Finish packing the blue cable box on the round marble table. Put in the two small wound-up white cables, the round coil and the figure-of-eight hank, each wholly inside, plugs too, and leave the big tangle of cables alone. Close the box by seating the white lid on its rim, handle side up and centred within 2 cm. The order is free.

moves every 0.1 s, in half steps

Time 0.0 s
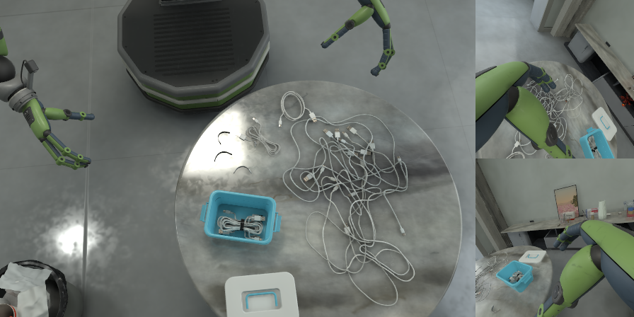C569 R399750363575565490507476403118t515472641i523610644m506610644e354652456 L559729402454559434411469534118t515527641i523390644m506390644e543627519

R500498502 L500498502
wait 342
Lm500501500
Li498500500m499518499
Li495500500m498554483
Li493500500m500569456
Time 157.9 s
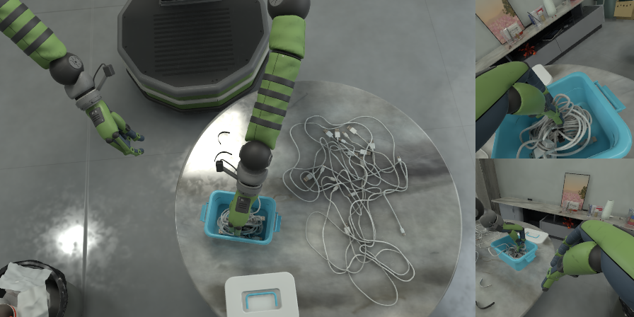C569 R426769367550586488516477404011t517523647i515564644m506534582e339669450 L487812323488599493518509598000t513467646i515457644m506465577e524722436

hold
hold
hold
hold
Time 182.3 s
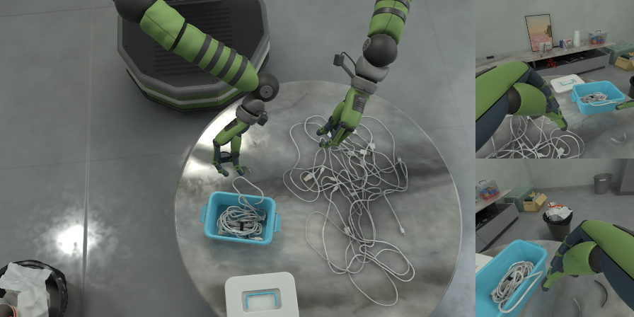C569 R487796356511576436401499483011t517523647i515564644m506534582e432716436 L546769369452585480501523597008t517475646i515437644m506466582e596714497

R486468496500456500500
R484468496502452500500
R486470496502450500500e414440475
R486474494500448500500e414450477
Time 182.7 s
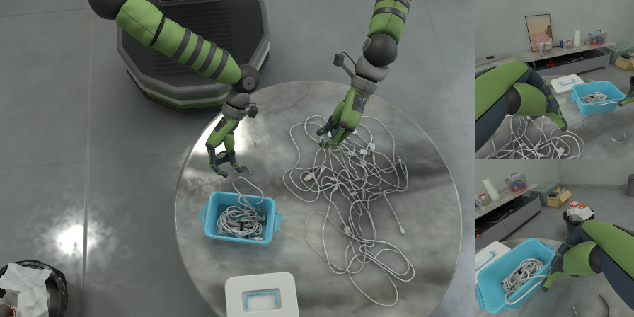C569 R486792355527577442409499458011t517523647i515564644m506534582e420705432 L546769369452585480501523597008t517475646i515437644m506466582e596714497

R488478494500448498500
R488482492500448498500
R488488492500448500500
R490492492500448500500
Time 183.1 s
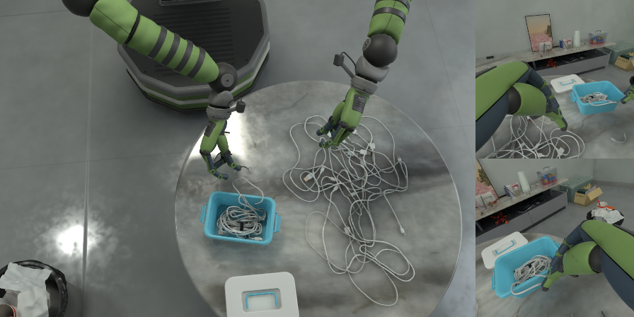C569 R485790354542577451425500434011t517523647i515564644m506534582e408698429 L546769369452585480501523597008t517475646i515437644m506466582e596714497

R490496492500452500500
R492498492500454500500
R494500492500456500500
R494504492500456498500
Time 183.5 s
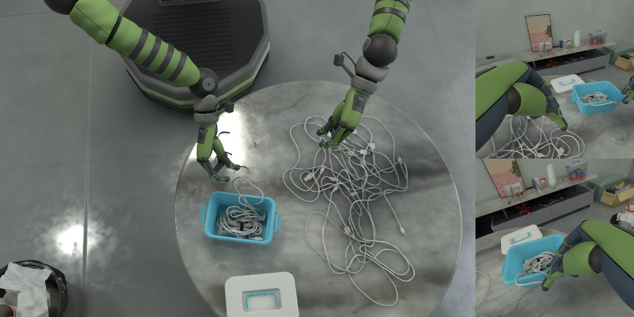C569 R485790354553577464444499417011t517523647i515564644m506534582e398695428 L546769369452585480501523597008t517475646i515437644m506466582e596714497

R496506490500454498500
R498508488500456498500
R504510490500462500500
R508514492500470500500
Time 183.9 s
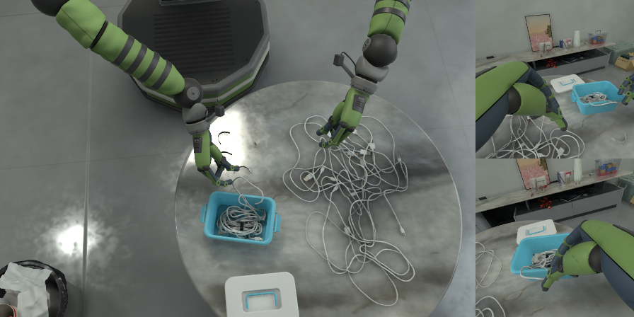C569 R486791353560577477464500407011t517523647i515564644m506534582e392696428 L546769369452585480501523597008t517475646i515437644m506466582e596714497

R512520492
R516524494500490500500
R518526494e514538494
R520524494e514536496
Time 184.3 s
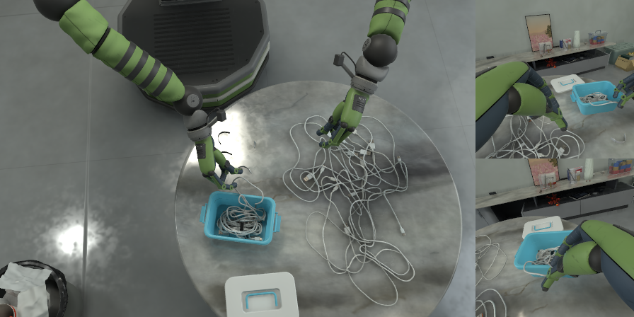C569 R489795352561577481470500405011t517523647i515564644m506534582e393699427 L546769369452585480501523597008t517475646i515437644m506466582e596714497

R514518496e514530496
Re512516498
hold
hold
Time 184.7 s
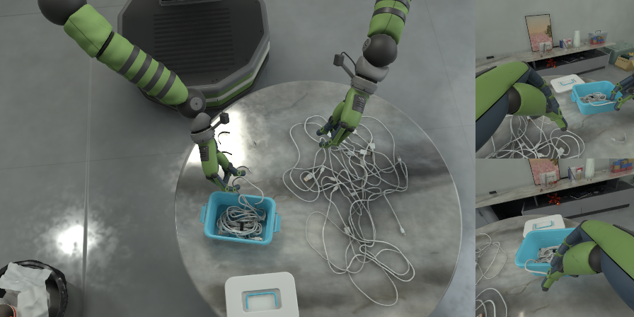C569 R490797351561577481470500405011t517523647i515564644m506534582e394702426 L546769369452585480501523597008t517475646i515437644m506466582e596714497

hold
hold
hold
hold
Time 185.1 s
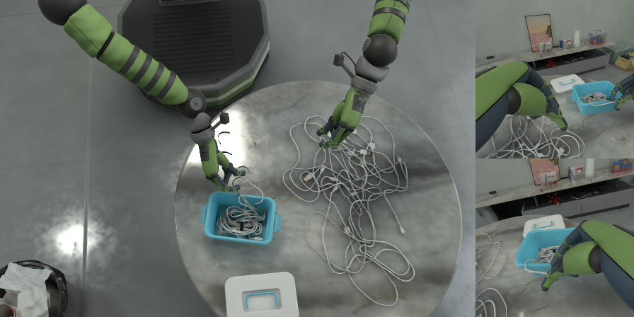C569 R490797351561577480470500405011t517523647i515564644m506534582e394702426 L546769369452585480501523597008t517475646i515437644m506466582e596714497

Rt499505498i500495500
hold
Rt499505499i500495500
Rt498505499i500495500
